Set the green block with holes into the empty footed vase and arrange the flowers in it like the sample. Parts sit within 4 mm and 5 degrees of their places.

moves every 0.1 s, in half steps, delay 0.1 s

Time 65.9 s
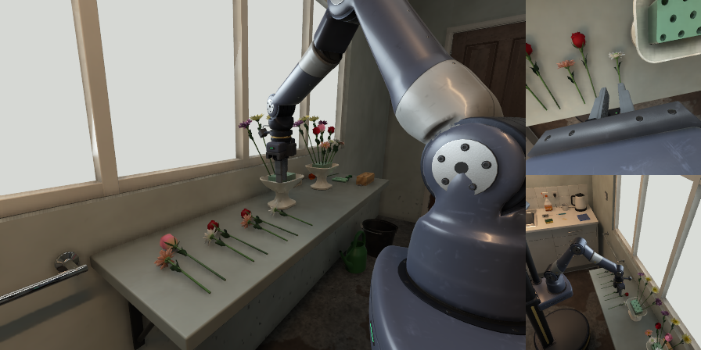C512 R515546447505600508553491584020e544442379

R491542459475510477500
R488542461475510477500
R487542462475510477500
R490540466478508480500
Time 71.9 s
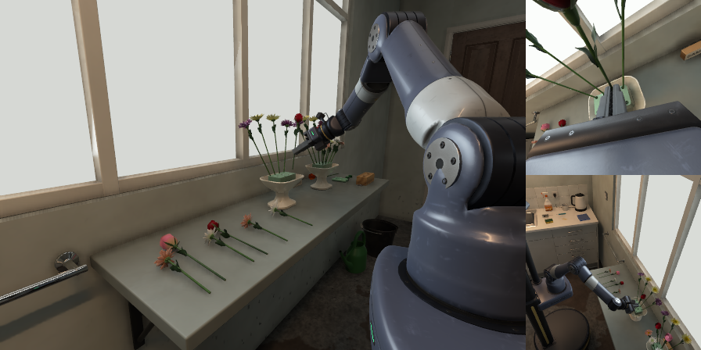C512 R530527497427554542560523577003e572455399

hold
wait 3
R499498497
hold
R499498497
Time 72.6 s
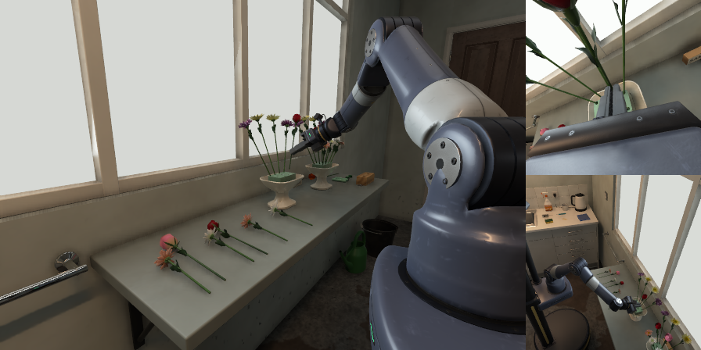C512 R529527499426552543560523576003e571456399

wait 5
R494506500
R488514504
R488518502502498501500
R494518498
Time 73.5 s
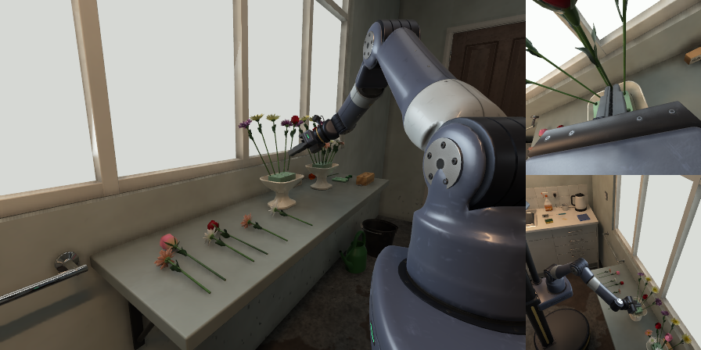C512 R527530499426552543560523577003e571458400

R496520494
R496522494
R496524494
R497526492497500501500
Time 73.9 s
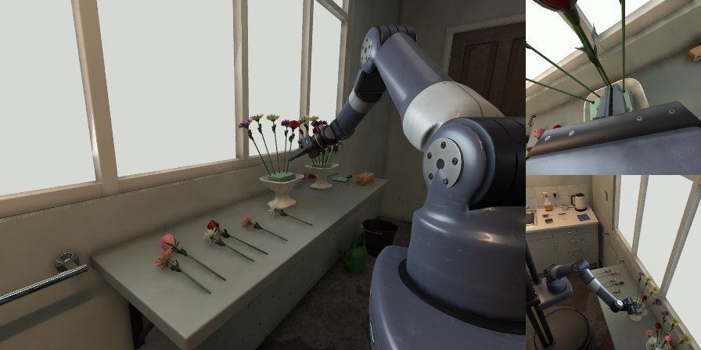C512 R526535499426551543560523577003e570460402

R497524492
R498520495497500503500
hold
hold
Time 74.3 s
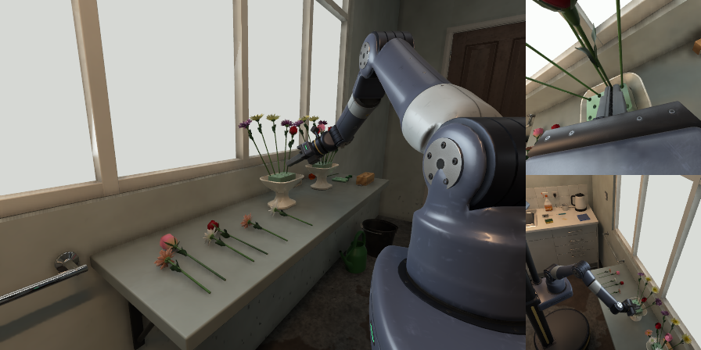C512 R525540498425551541559525576003e570462403

R501498498
hold
R501498498500500500517
hold
hold
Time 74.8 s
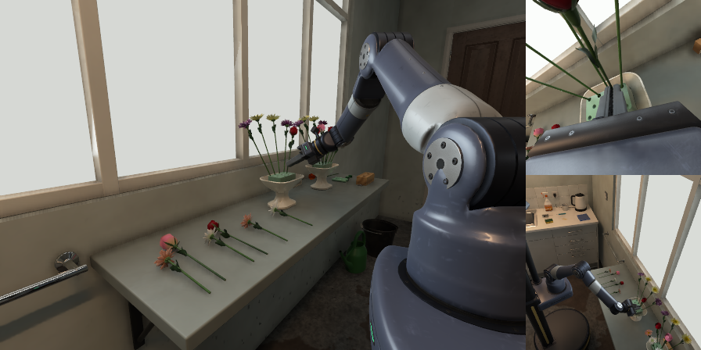C512 R526540498425551541559525576008e570462404

hold
hold
hold
R516492487497500497500
R534488471495500491500
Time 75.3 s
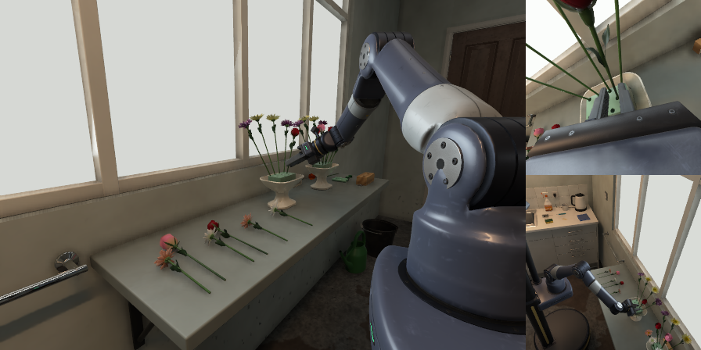C512 R526540498425551541559525576020e570462404

R535486445492498484500
R521492422486496477500
R488506413484496472500
R458518409484496472500
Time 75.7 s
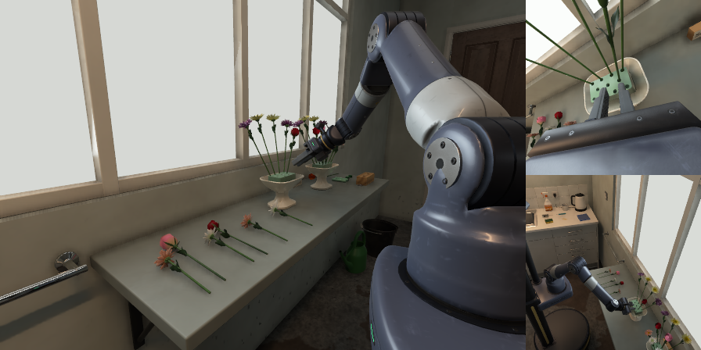C512 R532538487431562537561524575020e572453397

R442524409484494472500
R441524407484494472500
R441524407484496472500
R442524409484496472500
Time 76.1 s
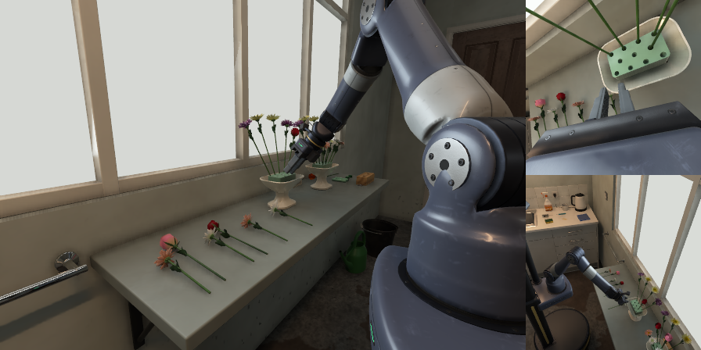C512 R521543468445579526563520575020e563444387

R444524410484496472500
R444522410484496472500
R446520411483496473500
R446522411483496473500
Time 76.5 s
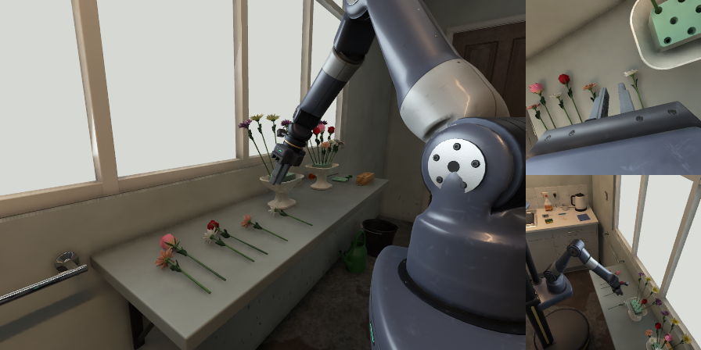C512 R508548448463592515565515574020e552439379

R446522411484496472500
R446520411484496472500
R446520411483496473500
R446520411483496473500
